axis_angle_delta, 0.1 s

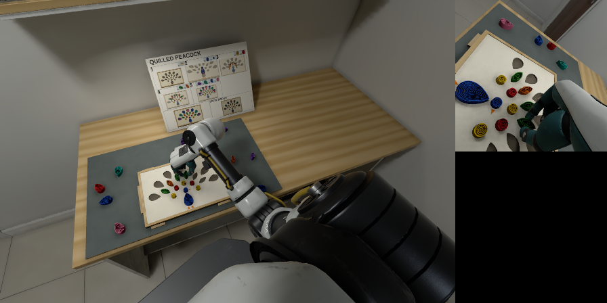R 457 -200 34, 0 0 -100, 52 86 0, 4, tips 15 32 124, 16 58 126, 7 44 69, -10 41 61, -21 40 56. Base. Head -40 52. Camera 56 -52 700, 45 -40 -80, -65 -76 1

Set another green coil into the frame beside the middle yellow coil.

position: 0.0 0.0 0.0; rotation: -0.09 0.32 -0.94 0.1; gripper: 0.2; thumb: 0.0 0.1 0.0; index: 0.0 0.0 0.1; middle: 0.0 0.0 0.0; ring: 0.0 0.0 0.0; little: 0.0 0.0 0.0
base: 0.0 0.0 0.0
